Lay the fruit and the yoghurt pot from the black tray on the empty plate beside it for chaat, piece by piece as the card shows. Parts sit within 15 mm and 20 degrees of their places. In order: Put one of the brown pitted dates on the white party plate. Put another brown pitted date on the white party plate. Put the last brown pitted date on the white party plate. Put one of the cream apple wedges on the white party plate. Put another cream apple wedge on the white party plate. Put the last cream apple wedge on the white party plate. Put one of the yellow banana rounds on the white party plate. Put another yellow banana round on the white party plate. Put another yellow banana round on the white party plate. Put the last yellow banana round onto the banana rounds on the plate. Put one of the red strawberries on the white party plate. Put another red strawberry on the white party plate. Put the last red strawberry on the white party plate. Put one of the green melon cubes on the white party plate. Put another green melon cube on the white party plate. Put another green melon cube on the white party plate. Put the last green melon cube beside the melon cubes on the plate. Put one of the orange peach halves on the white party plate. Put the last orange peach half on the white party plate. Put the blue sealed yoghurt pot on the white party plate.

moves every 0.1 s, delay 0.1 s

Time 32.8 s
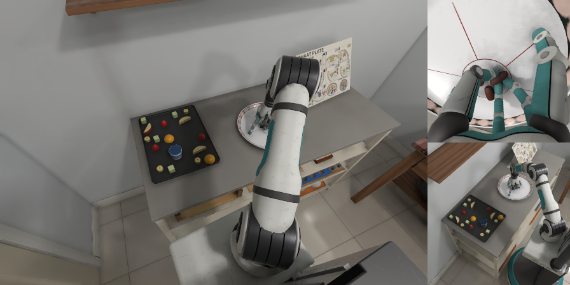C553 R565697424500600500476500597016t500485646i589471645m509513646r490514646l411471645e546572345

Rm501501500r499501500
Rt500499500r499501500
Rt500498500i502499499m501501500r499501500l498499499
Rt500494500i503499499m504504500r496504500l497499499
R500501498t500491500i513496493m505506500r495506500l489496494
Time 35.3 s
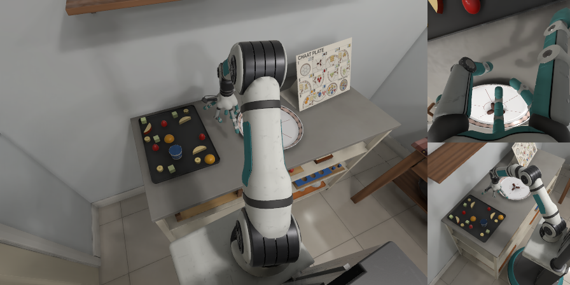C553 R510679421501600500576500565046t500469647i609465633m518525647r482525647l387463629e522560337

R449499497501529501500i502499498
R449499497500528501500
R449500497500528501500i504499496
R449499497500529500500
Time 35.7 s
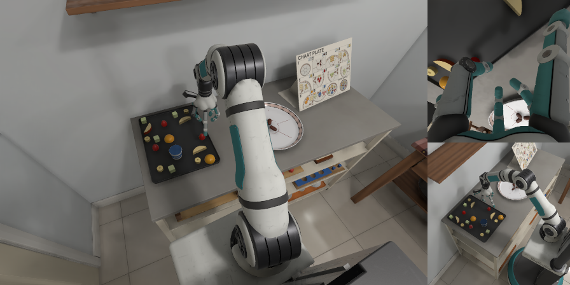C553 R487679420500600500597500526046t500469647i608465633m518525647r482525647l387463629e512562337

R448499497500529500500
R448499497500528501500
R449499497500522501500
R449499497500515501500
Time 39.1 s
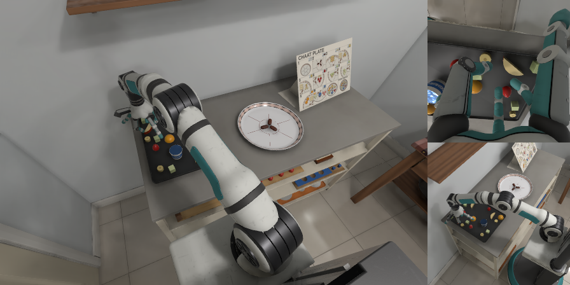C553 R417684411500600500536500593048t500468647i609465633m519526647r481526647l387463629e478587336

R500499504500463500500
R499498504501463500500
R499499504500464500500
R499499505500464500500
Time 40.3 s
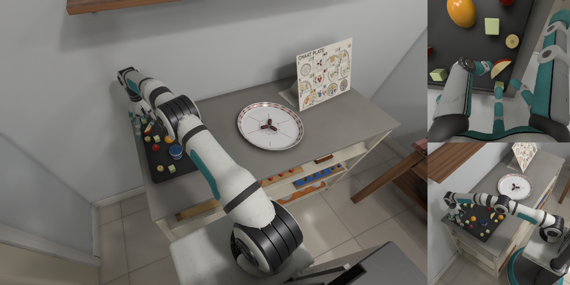C553 R415684418500600499406500535048t500468647i609465633m519526647r481526647l387463629e476598340

R501498500501492500500
R501499499500496500500
hold
R501499499500500500500
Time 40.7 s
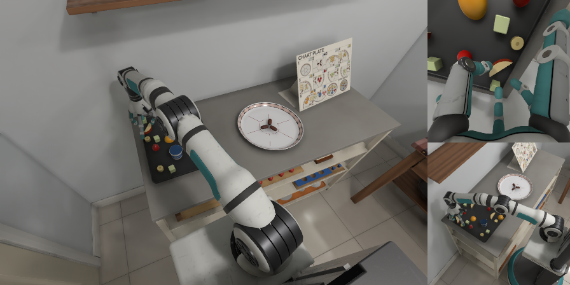C553 R414684419500600500402500521048t500468647i609465633m519526647r481526647l387463629e476598340

hold
hold
hold
R501505501t500504500m498497500r502497500
R501513502t500506500m497496500r503496500
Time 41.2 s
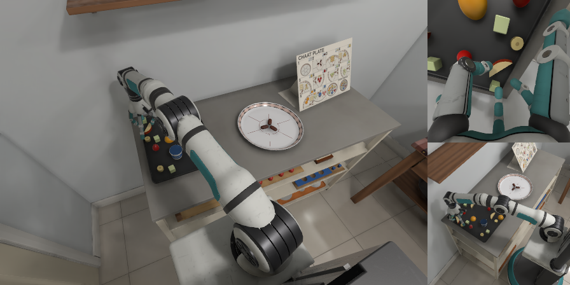C553 R414684418500600500402500521048t500468647i609465633m519526647r481526647l387463629e476599340

R501521502m497496500r503496500
R501524501t500506500m497496500r503496500
R501520499t500506500m497496500r503496500
R501512499t500506500m497496500r503496500
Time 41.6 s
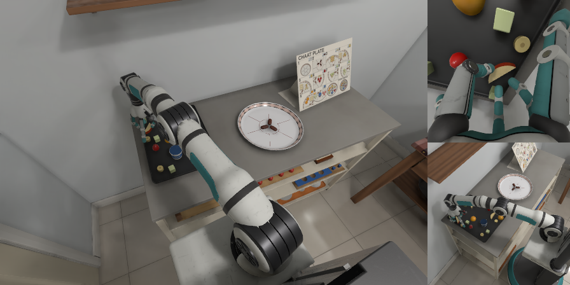C553 R414692419500600500402500521037t500474647i609465633m516522647r484522647l387463629e475606341

R501504499t500506500m497496500r503496500
R502501499t500506500m497496500r503496500
R502499499t500506500m497496500r503496500
Rt500502499m499499499r501499499
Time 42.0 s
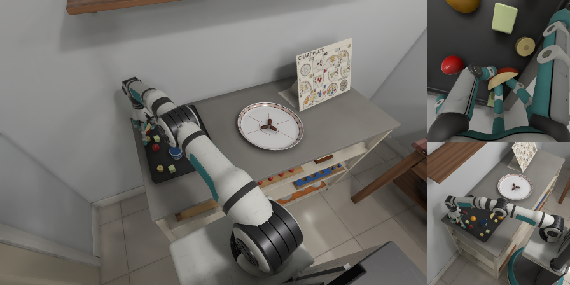C553 R414696419500600500402500521025t500482647i609465633m513518647r487518647l387463629e475608341

Rt500505496i503499497m497496497r503496497l501501501
Rt500509494i500500499m495493495r505493495l504502504
Rt500512494i497501502m494491495r506491495l506502505
Ri495501504r504492496l506502505
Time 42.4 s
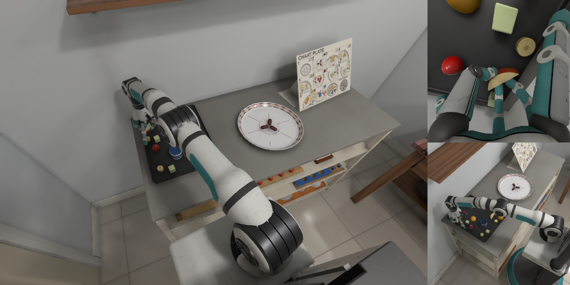C553 R414696419500600500402500521022t500483646i608465634m511517646r489517646l388464630e475608341

Ri496501503m497492497l506502505
Rm498492497r502492497l506502505
Ri502499498l498499498
Ri503499498m498492496l498499498
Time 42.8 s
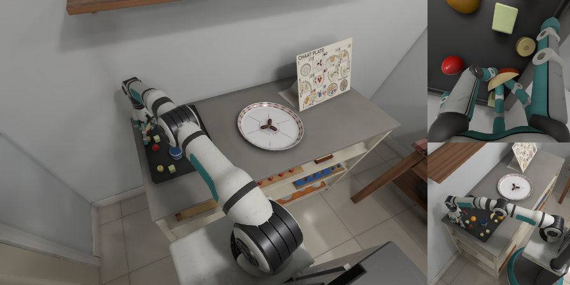C553 R414696419500600500402500521020t500484647i600467640m510516646r490516646l396466636e475608341

Ri503499498
Rl498499498
Rt500511494i502499498l498499498
Ri502499498l497499497
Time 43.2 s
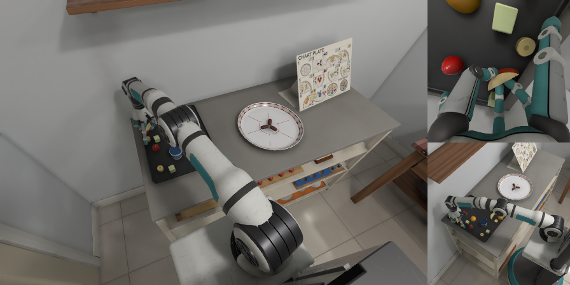C553 R414696419500600500402500521020t500484647i602467639m510516646r490516646l394465634e475608341

Rl497499497
hold
hold
hold
R502492499i505499496l498500499
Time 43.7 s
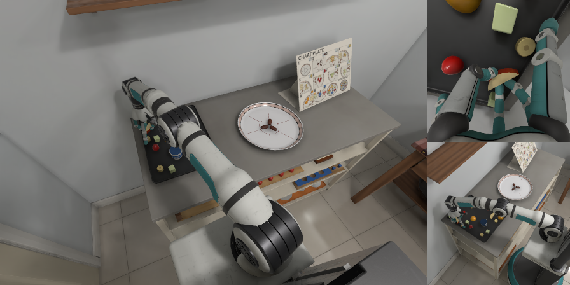C553 R414696419500600500402500521020t500484647i600467640m510516646r490516646l390464631e475608341

R502485499
R501476499l499500499
R503470500500502500500
R515468502500511500500
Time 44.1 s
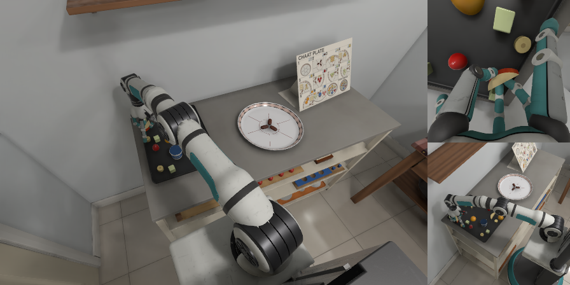C553 R414690419500600500402500521020t500484647i600467640m510516646r490516646l388464630e475604341

R528472505500522500500
R541481508500530500500
R549491510500533500500
R552496511500535500500
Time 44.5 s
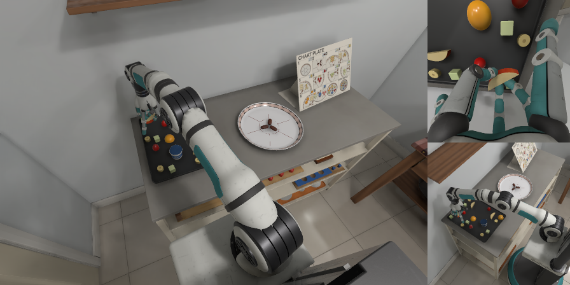C553 R425679422500600500413500549020t500484647i600468640m510516646r490516646l388464629e481590341

R551498511499537500500
R550499510499537500500
R548499510500536500500
R547499510500537500500
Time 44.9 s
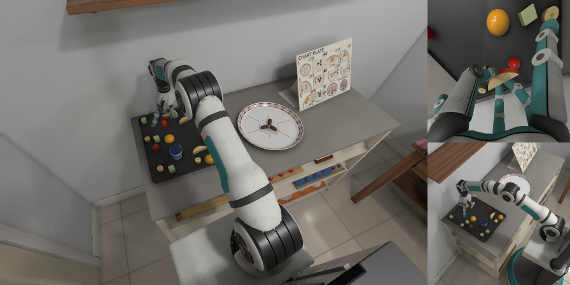C553 R447679427500600500453500588020t500484647i600468640m510516646r490516646l388464629e492580342

R547499510500537500500
R546499509500536499500
R545499509500536499500
R544499509500537500500
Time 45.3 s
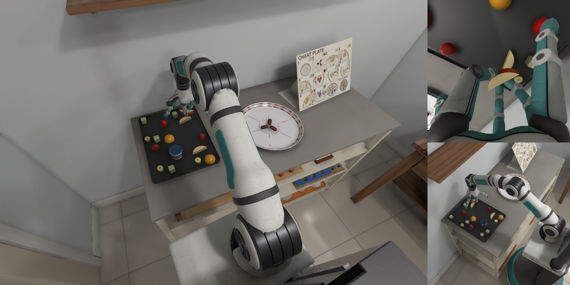C553 R467679432500600500508500600020t500484647i600468640m510516646r490516646l388464629e501576344

R544498509500537500500
R543499509500537500500
R543499509500537500500
R544499509500536499500
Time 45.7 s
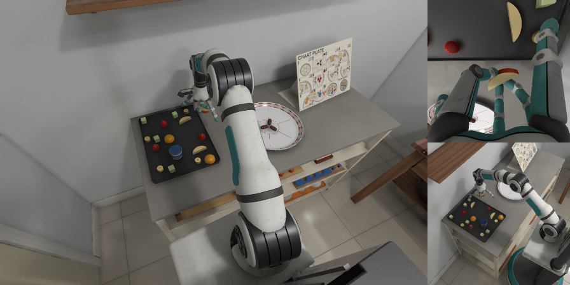C553 R486679436500600500561500579020t500484647i600468640m510516646r490516646l388464629e510574346

R544499509500536499500
R544500509500537500500
R544499509501537500500
R544499509501537500500
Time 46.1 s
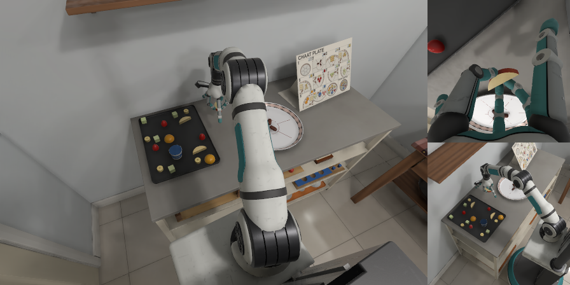C553 R506679440500600500594500534020t500484647i600468640m510516646r490516646l388464629e518575348

R545499510500537500500
R546499510500536499500
R547499510500536499500
R548499510500537500500
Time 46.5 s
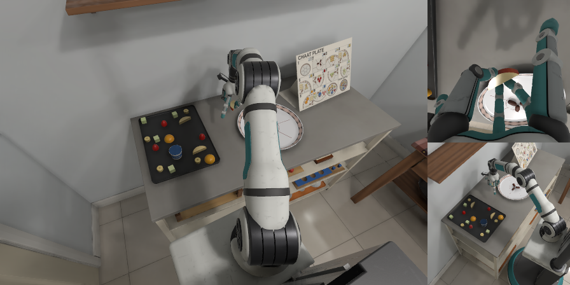C553 R526679445500600500597500477020t500484647i600468640m510516646r490516646l388464629e527579350

R550500510500537500500
R550502510501536500500
R548507510501534499500
R539517508500530499500
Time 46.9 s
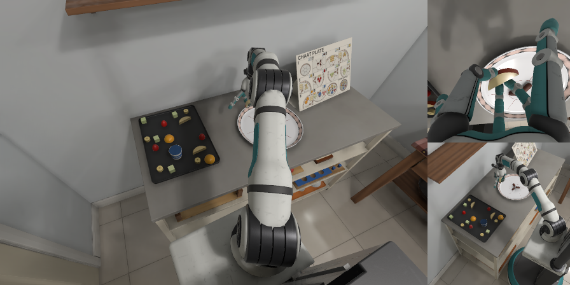C553 R548679450499600500569500428020t500484647i600468640m510516646r490516646l388464629e537586353

R527527505500525500500
R514529502501515500500
R504525500
R499517499
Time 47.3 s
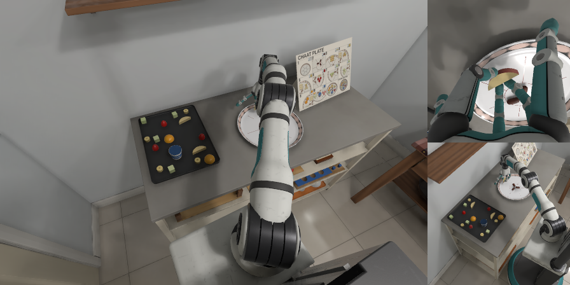C553 R561690453499600500539500408020t500484647i600468640m510516646r490516646l388464629e543599356

R499511498
R500505499
hold
hold
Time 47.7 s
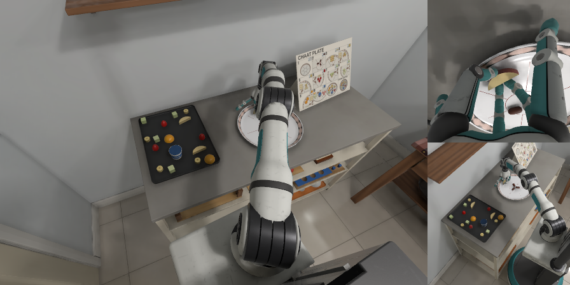C553 R561696453500600500538500408020t500484647i600468640m510516646r490516646l388464629e544603357

hold
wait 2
R499499498
R498499498
R498499498
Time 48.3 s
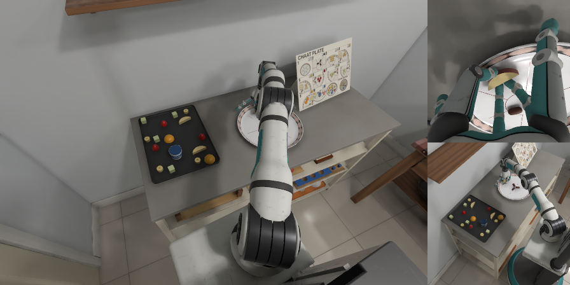C553 R561696453500600500539500408020t500484647i600468640m510516646r490516646l388464629e544602357

hold
hold
Rt500508495i504499497m498494497r502494497
R499500499499501500500t500503499i501500499m499498499r501498499
Rt500499500i501500500m500501500r500501500
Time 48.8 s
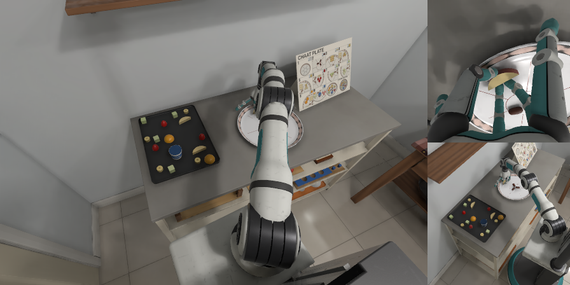C553 R560696453500600500538500408021t500483646i600468640m510516646r490516646l388464629e543602357

R500500499500500500500
R500500498t500499500m501500500r499500500
Rt500499500m501500500r499500500
Rt500497500m503502500r497502500
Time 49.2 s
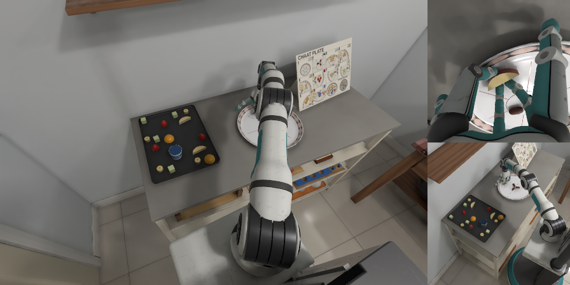C553 R560697453500600500538500407024t500482647i600468640m510518646r490518646l388464629e543603357

Rt500496500m503503500r497503500
Rt500496500
R500498499t500496500m500501500r499501500
R500493499m499499500r501499500
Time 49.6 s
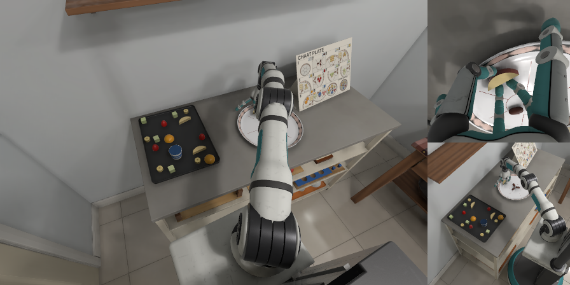C553 R560697453500600500538500407030t500480646i601468639m513520646r487520646l388464629e543603357

R499487499t500497501r501499500
R499478499t500498500i503499498m500499500r500499500
R500471499t500499500i507497494r499500500l499500500
R500473498i508497493m501500500l500500501
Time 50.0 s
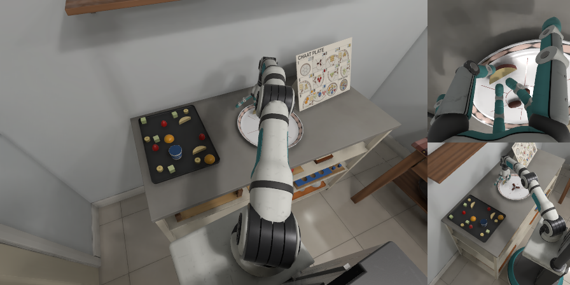C553 R560691453500600500538500407030t500476646i602467639m512519646r488519646l388464629e543600356

R500480498i507497494r499500500l500500501
R499490498i508498493l500499500
R500496499i507498494m501500500l500500499
hold
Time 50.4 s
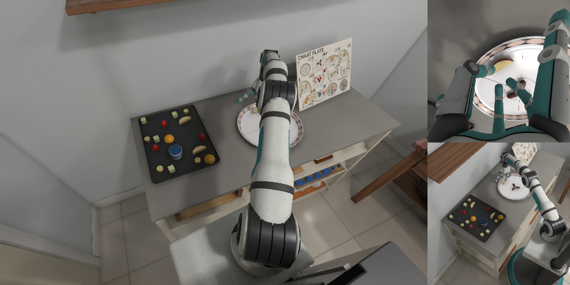C553 R560683453500600500538500407031t500476646i609465633m513519646r487519646l387463629e543595356

Ri503499497l498500498
Rt500488500i504499496m504505500r502497500l495499496
Ri498501502l498499499
Rt500488500i488504510m504506500l512504510
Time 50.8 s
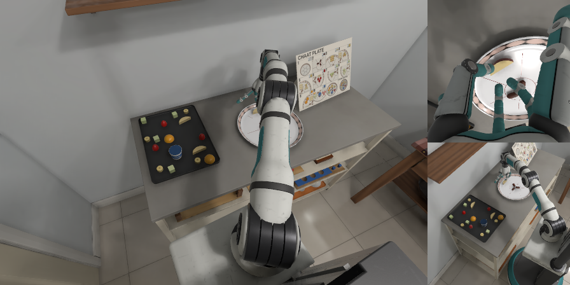C553 R560683453500600500538500407036t500470646i612464630m515521646r487518646l388464630e543596356

Rm505507500l512504510
Ri488504509m505507500l512504509
Ri487504508l513504508
Ri487504508l513504508
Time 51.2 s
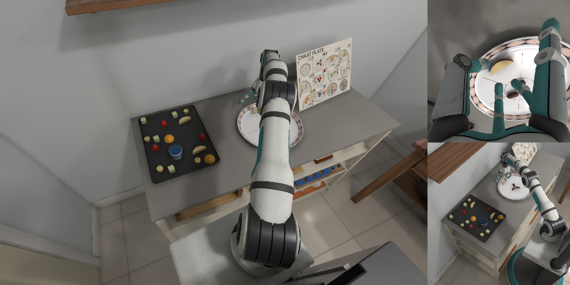C553 R560683453500600500538500407047t500461646i599468641m521529646r488516646l401468640e543596356

Ri486504507l513504507
Ri486504506m501501500l514504506
Ri486504506l514504506
Ri486505505l514505505
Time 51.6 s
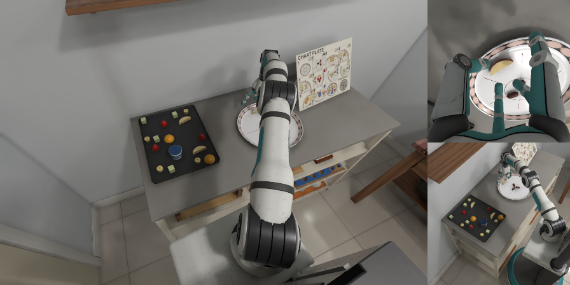C553 R560683453500600500538500407048t500461646i582473649m522531646r489516646l417473649e543596356

Ri486505504l514505504
Ri485505504l514505504
R498498498500499500500i485505503l515505503
R494492497500495500500i485505502l515505502
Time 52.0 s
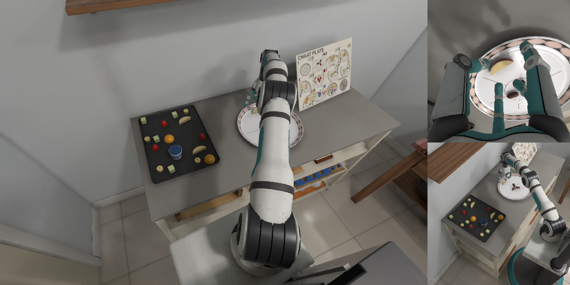C553 R560683453500600500538500408049t500461646i566479655m523531646r489516646l433478654e543596356

R487487495500489500500i485505501l515505501
R473489489501481500500i485505500l515505500
R459493483501474500500i485505500l515505500
R451496479500470500500i485505499l515505499
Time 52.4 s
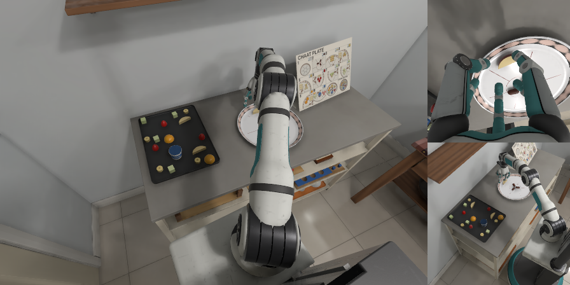C553 R551679450500600500558500418049t500461646i548485656m523531646r489516646l452484656e540588353

R449498479499468500500i485505498l515505498
R449499480500468500500i485505497l512504498
R449499481500468500500i486504497l509503498
R448498483500468500500i486504496l506502498
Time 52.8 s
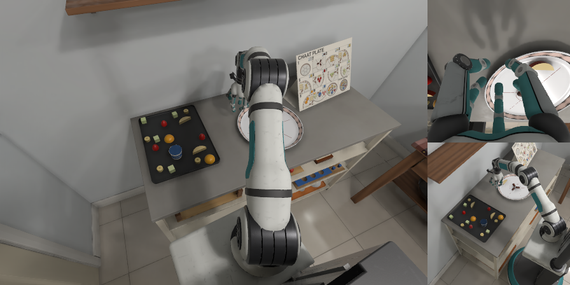C553 R529679441500600500590500456049t500461646i530491654m523531646r488516646l468490654e530575348

R447499485500469501500i486504495l504501498
R447499488499469501500i487504495l504501498
R447499492499470500500i487504494l504501498
R446498495500472500500i487504493l504501498
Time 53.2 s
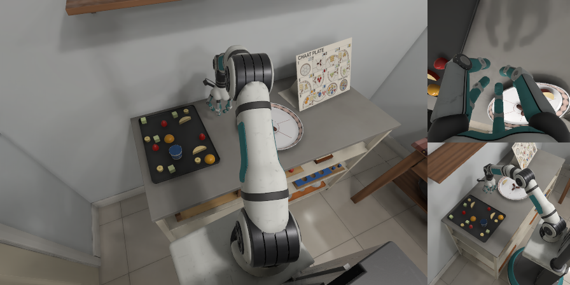C553 R505679436500600500600500503049t500461646i514495648m523531646r488516646l474492651e519571345

R446499496500476501500i488504493l503501498
R446499497500486501500i488504492l503501498
R447499499i489504491l503501498
R450499500i489504491l503501497
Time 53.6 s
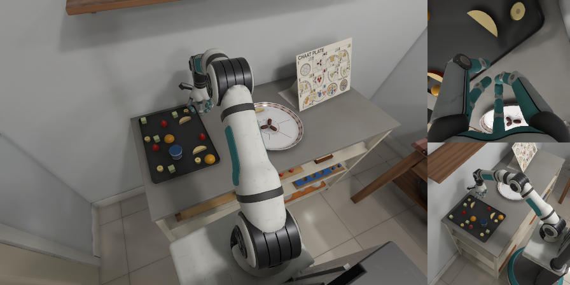C553 R481679435500600500595500532049t500461646i499500640m523531646r488516646l478493649e509574345

R456501499i490504490l502501498
R465504499i490503490
R474508499i491503490
R485509499i494502492
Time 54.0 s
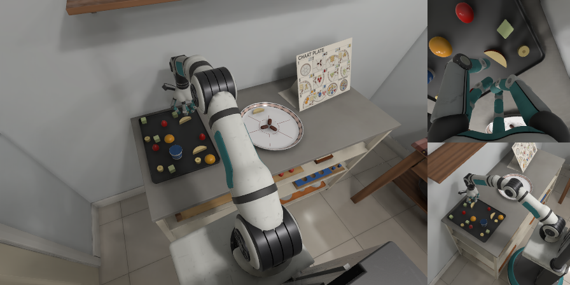C553 R463680435500600500595500531049t500461646i487504628m523531646r488516646l481494647e499581346

R494508498i496501494
R499504499i498501495
Ri498501495
Ri499501495
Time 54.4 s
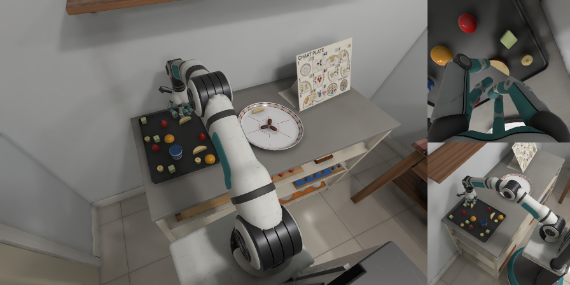C553 R459683434500600500595500531049t500461646i481506620m523531646r489516646l481494647e497584346

Ri499500495
Ri499500495
Ri499500495
Ri499500495
Ri499500495
Ri499500495
Ri500500495
R502499499i500500495
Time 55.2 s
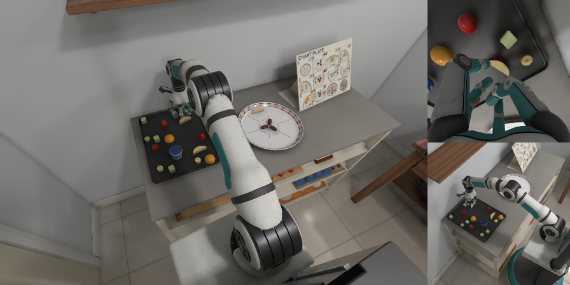C553 R459683434500600500595500531049t500461646i479507608m523531646r489516646l481494647e497584346

R503499500i500500495
Ri500500495
Ri500500495
Ri500500495
Ri500500495
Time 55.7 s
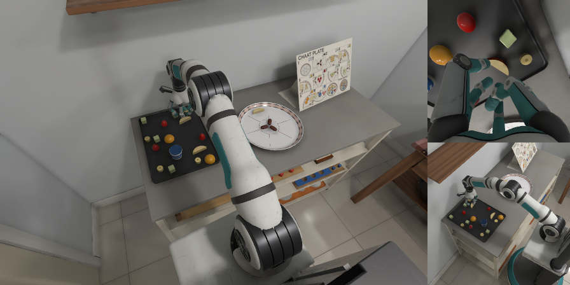C553 R460683435500600500595500531049t500461646i479507600m523531646r489516646l481494647e497584347

R501503499i501500496
R502510499i501500496
R502518499
R502524499
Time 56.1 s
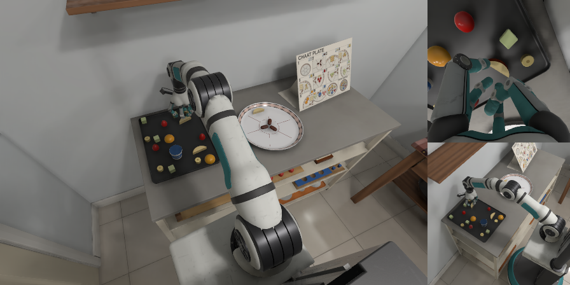C553 R460686435500600500595500531049t500461646i480507595m523531646r489516646l481494647e497585347

R502522499
R502515499
R501508499
hold
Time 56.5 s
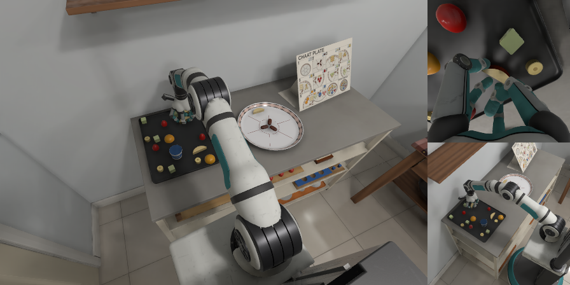C553 R461696434500600500595500531049t500461646i480507593m523531646r489516646l481494647e497590349

hold
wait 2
Rt500506500m497495500r503495500l506502500
hold
hold
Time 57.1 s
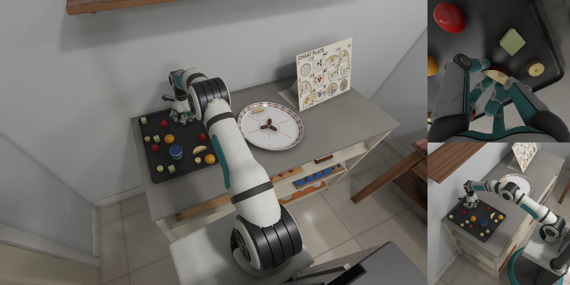C553 R460696434500600500595500531047t500463646i480507593m522530646r489515646l481494647e496590349

hold
Rt500503500m497498501r502498500l503501499
Rt500505500m496497501r502497500l504501499
Rt500506498m495496500r503497499l505501498
Rt500507497m494496499r504496498l505501497
Rt500507496m493495497r504496497l506501496
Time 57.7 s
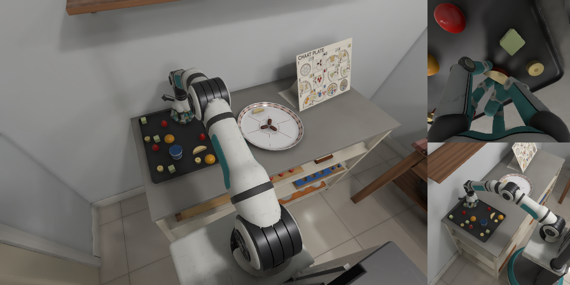C553 R460696434500600500595500531038t500468647i480507593m520527648r491512648l486496647e496590349

Rt500507496m494496497l505500496
hold
hold
R501493500
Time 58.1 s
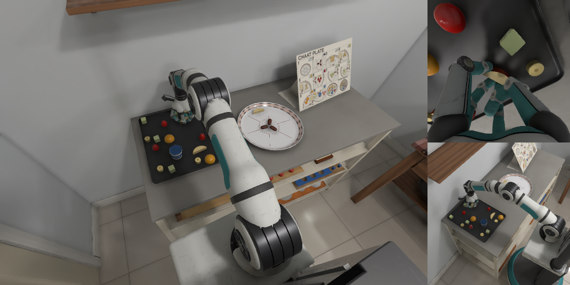C553 R460696434500600500595500531037t500468645i480507593m520527647r492511647l486496646e496590349

R501485500
R501476500
R503470499
R514468500500501500500
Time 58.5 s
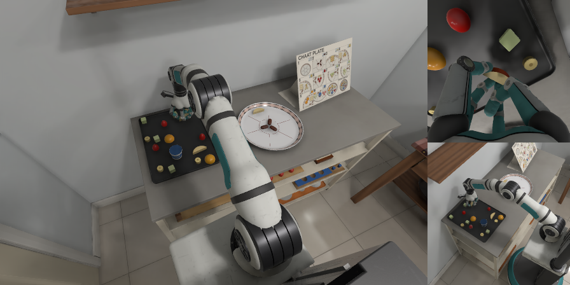C553 R460689434500600500595500531037t500469645i480507593m520527647r492512647l486496646e497587348

R526472502500502500500
R539482504500502500500
R548491505500503500500
R553497505499503500500
